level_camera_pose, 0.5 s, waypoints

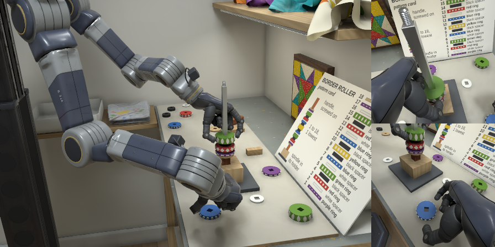R 30 494 763, -29 88 38, 80 0 60, 39, tips 15 10 115, 15 84 116, 6 44 74, -10 41 66, -21 39 59. L 87 403 939, 15 89 -43, -94 -1 -35, 37, tips 15 -11 115, 15 -82 116, 7 -45 63, -10 -42 56, -22 -42 51. Base. Camera 544, -2 35 94, 100 5 0
R508624441471588538580500560039t500500500i500500500m500500500r500500500l500500500 L522601485515589457406499465037t500500500i500500500m500500500r500500500l500500500 B500500500

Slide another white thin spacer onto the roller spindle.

Rt500501501i500499500l500500499 L517600496515589457406499465039t500501500i500499500m500501510r500501508l500502507
